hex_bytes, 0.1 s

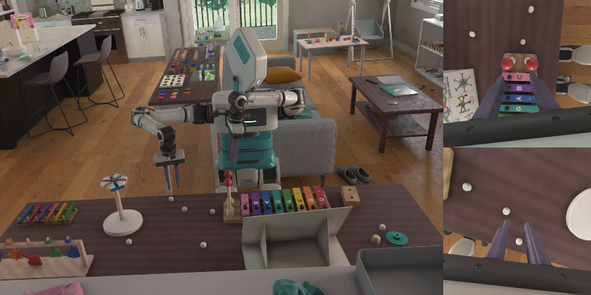R -284 941 1524, 0 100 0, -98 0 -18, 29. L -10 793 1483, -14 99 -3, -15 1 99, 50. Base. Camera 1830, -3 45 89, 100 7 0

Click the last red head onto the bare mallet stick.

800800800800800800C617EC81C7CF8008008009B8800800800
